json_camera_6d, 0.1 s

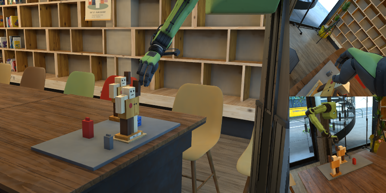R 4 -55 1272, -27 96 7, -32 -2 -95, 30, tips 15 24 124, 24 69 125, 6 69 125, -10 40 66. Base. Camera 470, 0 -98 -21
{"arm": {"position": [0.004, -0.055, 1.272], "rotation": [0.907, 0.276, -0.317, -0.324, -0.024, -0.946], "gripper": 0.030, "thumb": [0.015, 0.024, 0.124], "index": [0.024, 0.069, 0.125], "middle": [0.006, 0.069, 0.125], "ring": [-0.010, 0.040, 0.066]}, "base": [0.000, 0.000, 0.000]}

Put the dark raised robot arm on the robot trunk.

{"arm": {"position": [0.015, -0.054, 1.231], "rotation": [0.929, 0.235, -0.285, -0.280, -0.055, -0.958], "gripper": 0.030, "thumb": [0.015, 0.024, 0.124], "index": [0.024, 0.069, 0.125], "middle": [0.006, 0.069, 0.125], "ring": [-0.010, 0.040, 0.065]}, "base": [0.000, 0.000, 0.000]}
